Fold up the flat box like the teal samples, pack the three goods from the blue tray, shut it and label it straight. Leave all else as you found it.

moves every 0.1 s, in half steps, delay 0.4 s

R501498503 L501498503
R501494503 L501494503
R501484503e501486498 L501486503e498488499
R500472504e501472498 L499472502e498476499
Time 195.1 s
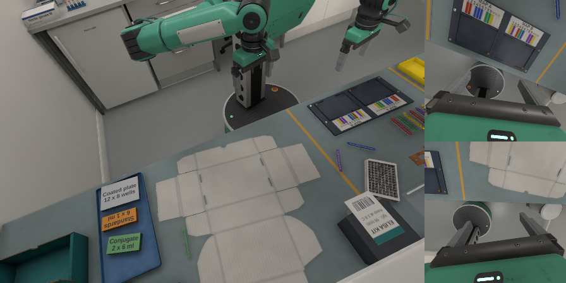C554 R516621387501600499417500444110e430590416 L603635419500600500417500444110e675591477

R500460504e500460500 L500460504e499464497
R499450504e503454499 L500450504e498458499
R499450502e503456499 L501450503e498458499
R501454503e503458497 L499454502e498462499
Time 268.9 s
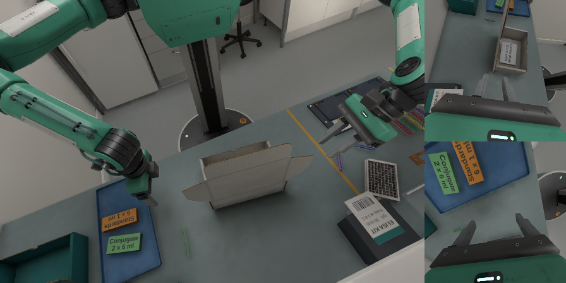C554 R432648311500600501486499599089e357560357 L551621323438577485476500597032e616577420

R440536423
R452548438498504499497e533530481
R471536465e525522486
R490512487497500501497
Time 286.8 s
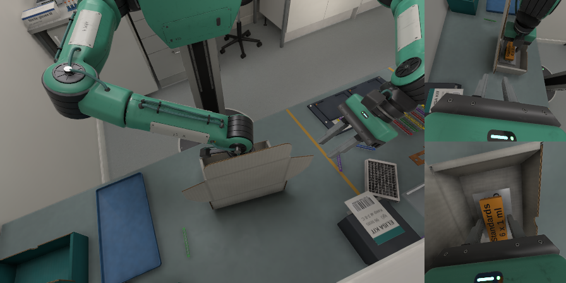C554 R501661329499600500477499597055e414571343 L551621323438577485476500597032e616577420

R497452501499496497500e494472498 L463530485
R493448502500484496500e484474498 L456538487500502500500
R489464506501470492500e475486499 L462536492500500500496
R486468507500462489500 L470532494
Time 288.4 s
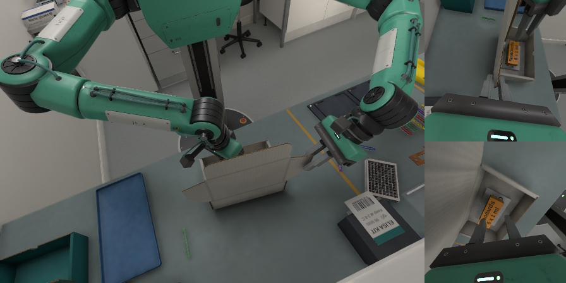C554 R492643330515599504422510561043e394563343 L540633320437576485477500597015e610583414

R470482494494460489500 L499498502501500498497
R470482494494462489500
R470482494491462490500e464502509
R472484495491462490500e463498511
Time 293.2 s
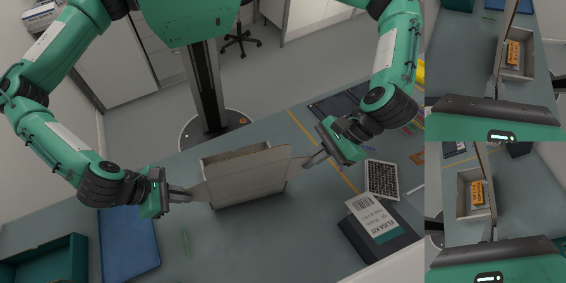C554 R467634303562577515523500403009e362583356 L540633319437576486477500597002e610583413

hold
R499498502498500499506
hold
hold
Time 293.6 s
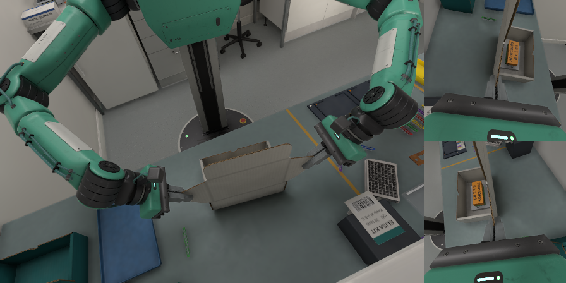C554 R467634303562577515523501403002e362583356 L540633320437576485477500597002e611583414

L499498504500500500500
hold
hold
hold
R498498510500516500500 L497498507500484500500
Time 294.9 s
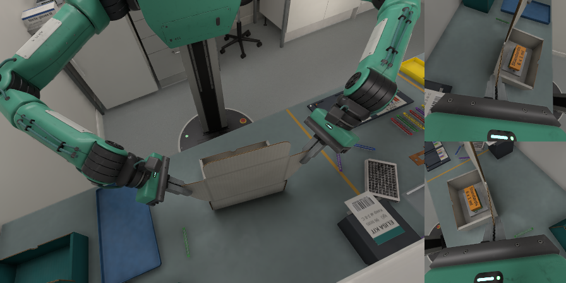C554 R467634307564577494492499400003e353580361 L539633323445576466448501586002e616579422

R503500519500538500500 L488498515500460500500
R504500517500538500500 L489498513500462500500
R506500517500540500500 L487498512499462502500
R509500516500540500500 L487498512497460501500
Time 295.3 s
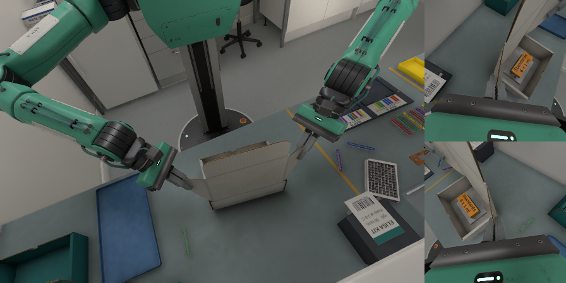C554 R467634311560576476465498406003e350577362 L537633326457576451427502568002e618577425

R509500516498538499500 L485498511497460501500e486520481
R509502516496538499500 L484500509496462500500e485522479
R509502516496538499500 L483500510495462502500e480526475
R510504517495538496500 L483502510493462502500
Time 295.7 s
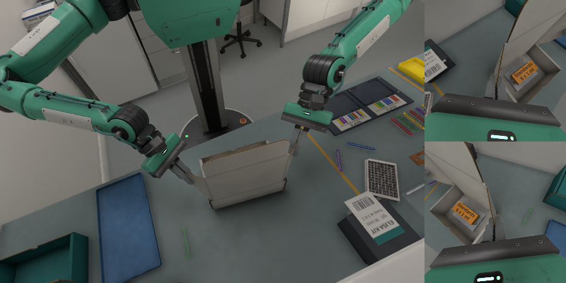C554 R469634314552576460440498420003e351580362 L534633329472575441411502545002e618579424

R512504518493538495500 L481502510491462501500
R512506518491536494500e545534485 L481502510488464502500
R513506516491536494500e547532484 L481504510488464502500
R514508514490536494500e551536486 L481504510488464504500
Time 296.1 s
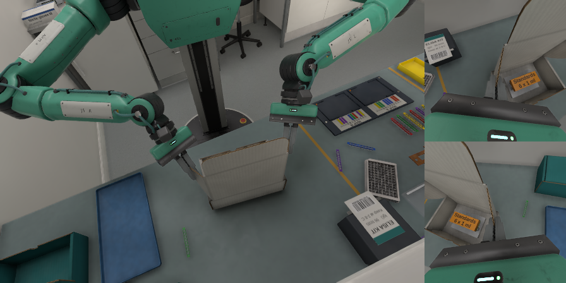C554 R471634317540573445421498439003e356586360 L531633330489573433402503519002e614585419

R514508514488534493500 L479506509486466503500
R510512517484530491500 L480510512480470501500
R507516520478526489500 L481514514474476500500
R505520521472520489500 L484516517468482498500e474548496
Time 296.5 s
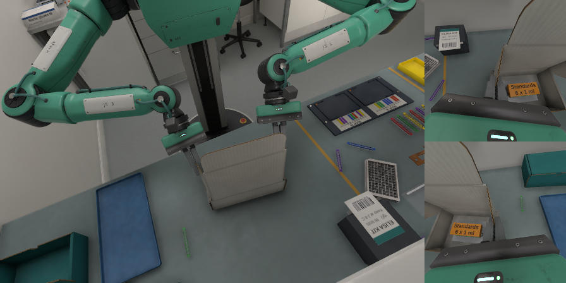C554 R473635320526567431407498463003e365593357 L528635332508567426400502492002e607593413

R503524520470514490500 L487518516467488497500e477542499
R500526517467506491500 L489522517465494495500e482540508
R497530518464500492500 L493524519462500492500e488538515
R496530516463494496500e498526516 L497526518463506490500e497530518
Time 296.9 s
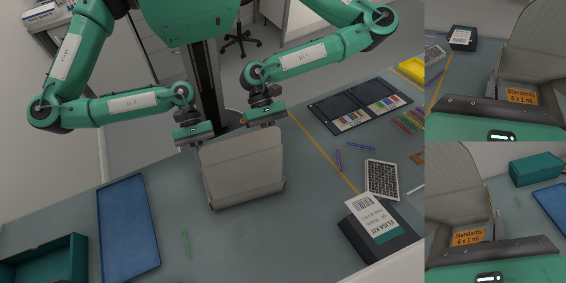C554 R475638323517556419402501481003e372601357 L525637334521556420404499474002e601600410

R494528515466490499500e493518512 L498524516468510487500
R494518509480492503500 L500514511482508491500
hold
hold
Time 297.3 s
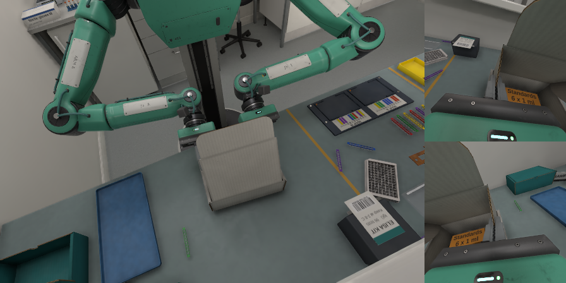C554 R474643326517529406401505483003e374611361 L524643337527530408404496471002e597610412

hold
R499502502501500503510
R499502504501500503508
R497502507
R493500517500500500500
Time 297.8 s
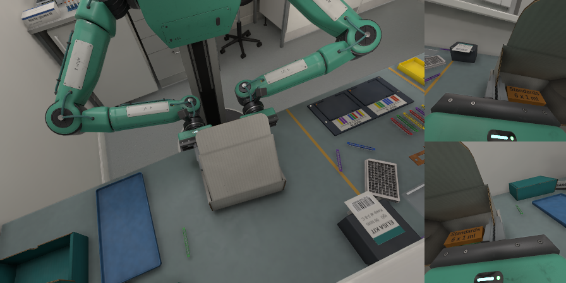C554 R474645327520521404402502480003e373612362 L524645338525521405403498474002e597612414

R489496545
R478494567501498503500e486510514
R442492559506494513500e449482514 L499500502
R413490534509490525500e414448515
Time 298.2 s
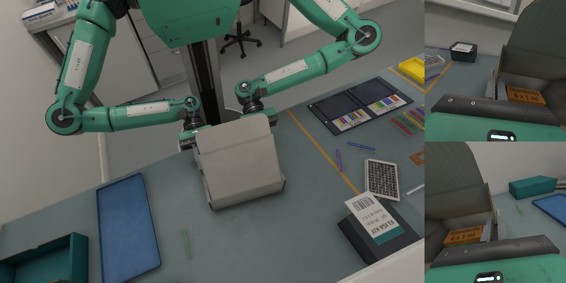C554 R473646329520521404402502480011e373613363 L524645338524521405403498475002e597612414

R425482509513488531500e422434506
R459474495517488533500e454434492
R484470487519488533500e476438484
R490470487519488533540e485440483
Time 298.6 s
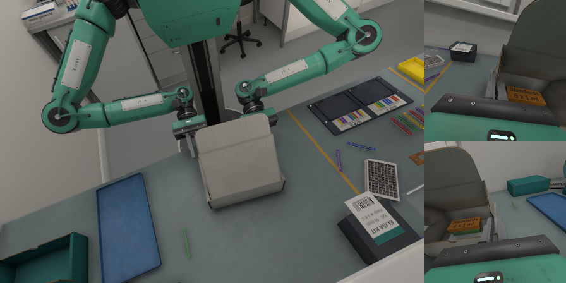C554 R462645339522527406403494476011e363610366 L524645338524521405403498475002e597612414

R492470488519488533540e490440481
R492470488517486533540e494440483
R497466486518484531540
R500464485521480528529
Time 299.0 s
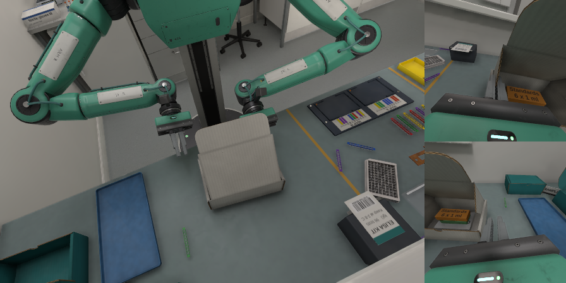C554 R456639337522544413410476465019e356597364 L524645339524521405403498475002e597612414

R502460484522478526500
R505458483522478526500
R509458484522478526500
R509458482523480524500
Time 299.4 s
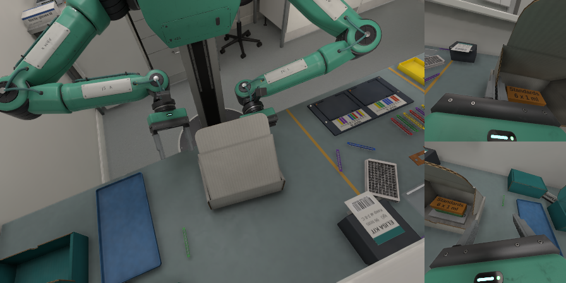C554 R455634335520558421420463453088e355587361 L524645338524521405403498475002e597612414

R511460483521480523500
R513458484520478525500
R515460484522478526500e529444481 Le498502499
R517462485522478526500
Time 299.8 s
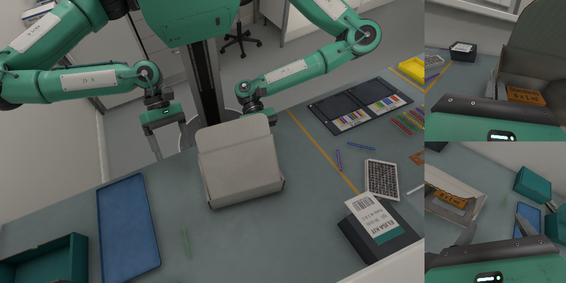C554 R457625330519575436438459433088e354571359 L524645338524521405403498475002e597612414

R521466485523476524500
R525470486522476521500
R527474487523474518500
R532478489524474516500
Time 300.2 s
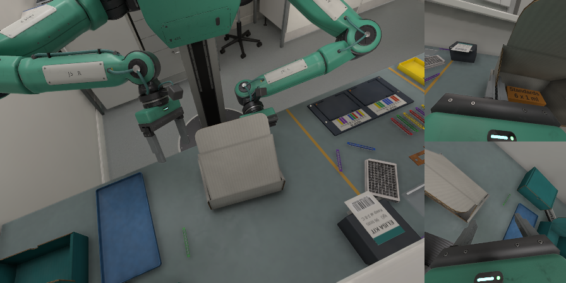C554 R459618327514585450455460420088e358563356 L524645338524521405403498475002e597612414

R541480488525472514500
R551484490525472514500
R560488496523472513500
R568492503521472513500
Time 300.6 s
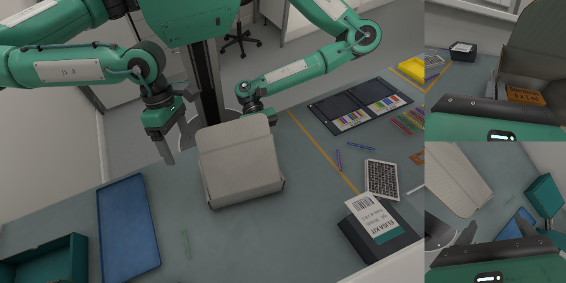C554 R465611324508595469479471407088e368554351 L524645338524521405403498475002e597612414

R577500511520474510500e595498478
R588506518520474508500e602504480
R599510522519474506500e612512484
R600510525517474505500e611516490
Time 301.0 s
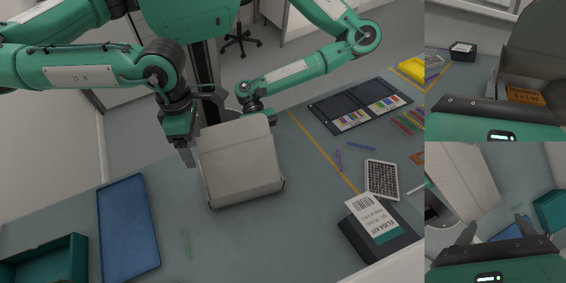C554 R477609322503599487501487401088e383553346 L524645338524521405403498475002e597612414

R566506518510484502500
R524502510
hold
R493498502500500500500
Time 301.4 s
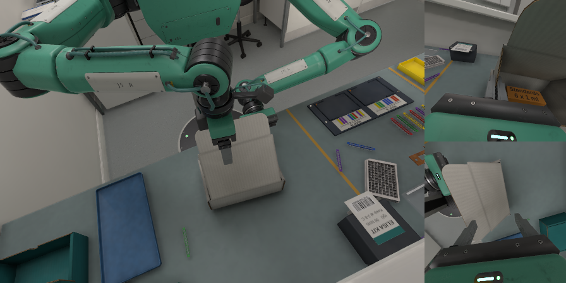C554 R497611326499600502520502402088e405554343 L524645338524521405403498475002e597612414

R497498501
hold
R499498502
hold
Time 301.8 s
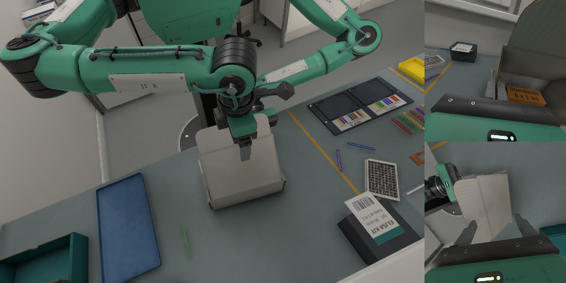C554 R500611327499600504523504403088e409555343 L524645338525521405403498474002e597612414

R495508507501500498500 L499498502499500502490
R491528516504498500500
R489542523506498500500
R489542528508498501500
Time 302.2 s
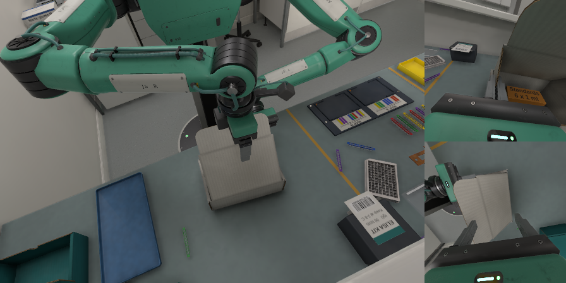C554 R500611327498600504523504403088e409555343 L524645338524521405403498475002e597612414

R490544530508500501500
R492550527510500502500 L497498501500500500500
R494554521507500503497e504528500
R495552513
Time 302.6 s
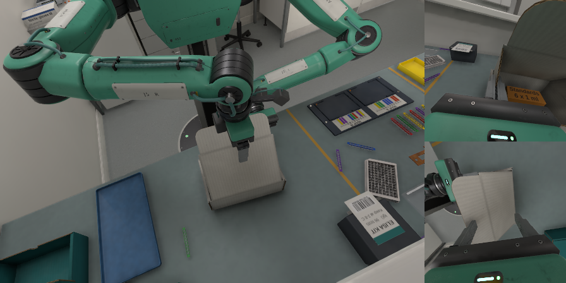C554 R499618331498600508524508403088e407559343 L524645338524521405403498475002e597612414

R498546506500500500490
R500542500
R500532494493500497491
R500524494481500494500
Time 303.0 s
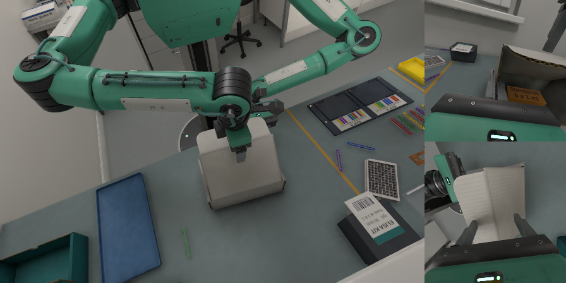C554 R498628335497599514523514404084e407565342 L524645338524520405403498475002e597612414

R501514492473500493492
R501510492473500493500
R500508494478500496497 L499498504499502502510
R500506494486500497500 L500498504499502502508
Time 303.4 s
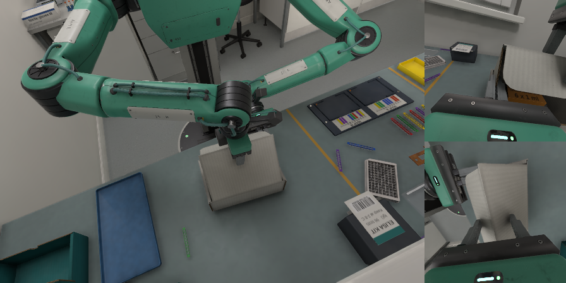C554 R498634334499600509524509403066e407568343 L524645338525521405403498474002e597612414

R499504497491500496497 L499498508
R498506499491500496500 L500498511
R497508503488500497500e500496500 L493498529
R498510506488500497500e500496500 L485496559
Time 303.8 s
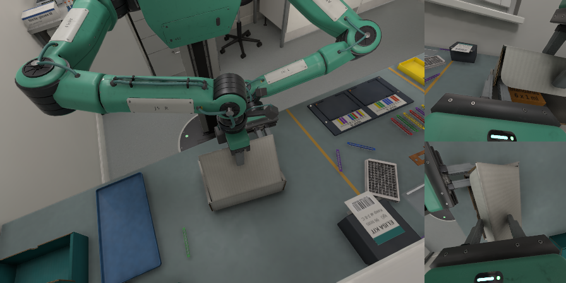C554 R499635333502600494524494403056e405567343 L524645339524521405403498475010e597612414

R497512507486500497500e500500500 L504494577504502495500
R496514509483500495500e500502500 L547492577514506486500
R497512507486500499500 L561492557517506485500
R499508504492500499500 L538494528510504491500
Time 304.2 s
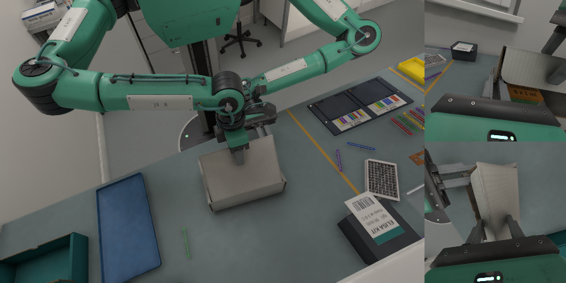C554 R498636333504599488523488404053e404566343 L523645343524521405403498475010e598612415

hold
R496502500 L498498499
L497500501
hold
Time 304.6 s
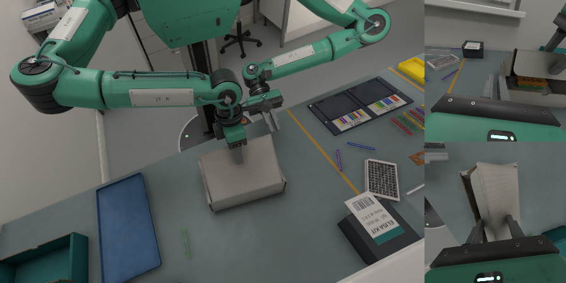C554 R498639334505598479523478405053e404565343 L531644356522527406403507479010e606609423

hold
R498508506490500498500 L522494511504502484518e513478505
R496516509481500494500 L545492518507504471500e528462517
R495522513474500494500 L552492516510504465500e530458521
R495524513473500493500 L545494505510506465500e522464515
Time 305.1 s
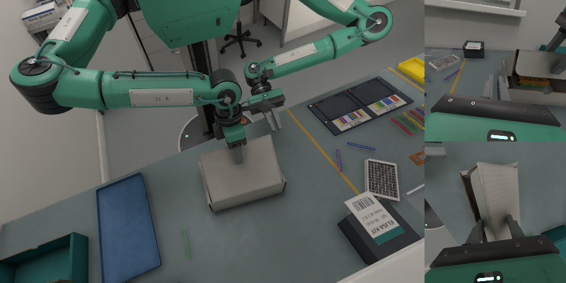C554 R498639334506597478523477405053e403565343 L531644356522527406402507479010e608608424

R496526511470498494500 L541496488508506464500e519466507
R496528509471498493503 L541502473508506464500e513466499
R496526509474500494500 L538504459510504465500
R496524511483500495503 L535506449510504465500
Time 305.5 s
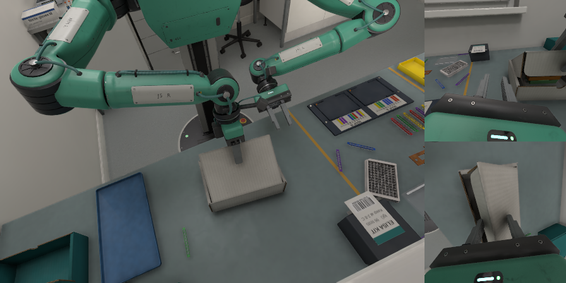C554 R498642336509593465522464409053e403567343 L540642359525527407405527482028e613600428

R495518513502500501500 L532506446510506465500
R494510515524500505503 L530504447510506465500e496474477
R495502513536500508500 L529504449510506465500e494472472
R495502513538500508500 L529506449508506464500
